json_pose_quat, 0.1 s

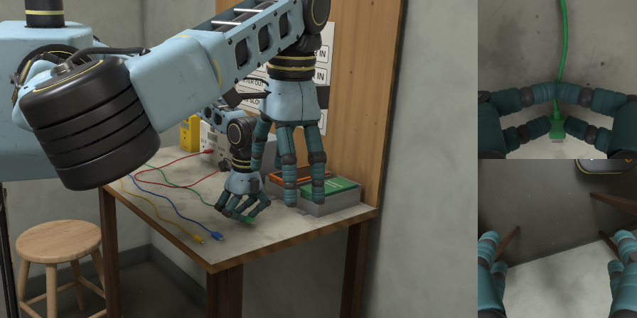R 354 -353 282, 0 0 -100, 0 100 0, 112, tips 19 -66 131, 19 66 131, -19 66 131, -19 -66 131. L 439 89 4, -1 5 -100, 94 33 0, 0, tips 19 5 108, 19 -7 108, -19 -13 106, -19 13 106. Base. Camera 102 -947 520, 29 90 -32, 96 -29 2
{"right": {"position": [0.354, -0.353, 0.282], "rotation": [0.002, 0.000, -1.000, -0.001], "gripper": 0.112, "thumb": [0.019, -0.066, 0.131], "index": [0.019, 0.066, 0.131], "middle": [-0.019, 0.066, 0.131], "ring": [-0.019, -0.066, 0.131]}, "left": {"position": [0.439, 0.089, 0.004], "rotation": [0.020, -0.577, -0.816, -0.015], "gripper": 0.000, "thumb": [0.019, 0.005, 0.108], "index": [0.019, -0.007, 0.108], "middle": [-0.019, -0.013, 0.106], "ring": [-0.019, 0.013, 0.106]}, "base": [0.000, 0.000, 0.000]}

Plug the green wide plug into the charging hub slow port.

{"right": {"position": [0.353, -0.353, 0.283], "rotation": [0.000, 0.000, -1.000, 0.000]}, "left": {"position": [0.433, 0.117, 0.050], "rotation": [0.021, -0.526, -0.850, -0.014], "thumb": [0.019, -0.006, 0.099], "index": [0.019, 0.010, 0.093], "middle": [-0.019, 0.001, 0.096], "ring": [-0.019, -0.001, 0.096]}}
